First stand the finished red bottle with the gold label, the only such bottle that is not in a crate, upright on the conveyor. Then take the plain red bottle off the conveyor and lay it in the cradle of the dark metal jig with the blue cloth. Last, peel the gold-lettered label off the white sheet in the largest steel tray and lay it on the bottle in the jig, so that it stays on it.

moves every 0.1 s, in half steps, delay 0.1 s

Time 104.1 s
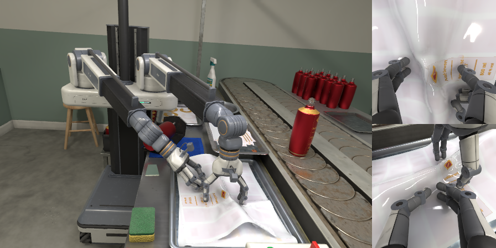C523 R519632421577559476470500405010t500486646i512513647m488513647e457589456 L534632405501600493400501497095t500557646i512445646m488444647e524569432

R493496501 L496500500t500510501i500488501m500487500
R488496501 L493500501t500511500m500485499
R486498502 L491500500t500513499i500493500
R486498502 L491502500t500510498m500498500
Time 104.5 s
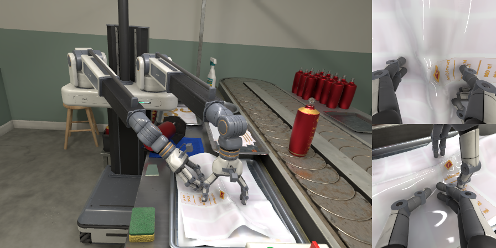C523 R517632421577559476470500405010t500486646i512513647m488513647e456589456 L534632405501600493400501497115t500565647i512434647m488432646e523569432

R487496500 L489500499t500508498m500502501
R487496500 L489500499
R485496499 L489500499t500503498m500502500
R484498501 L489500499m500503500
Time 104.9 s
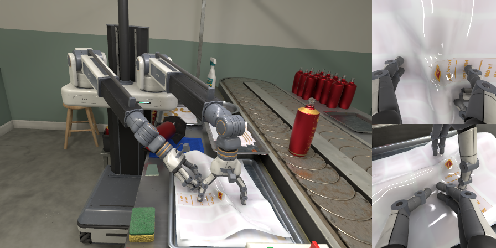C523 R515632421577559476470500405010t500486646i512513647m488513647e453589456 L533632405502600493400501496123t500572645i512433647m488431646e522569432

R486498502 L489498499t500496501i500502500m500503501
R488498501 L491498500t500491503i500506501m500506502
R493496501 Lt500489503i500507501m500507502
Lt500492502i500504501m500505501
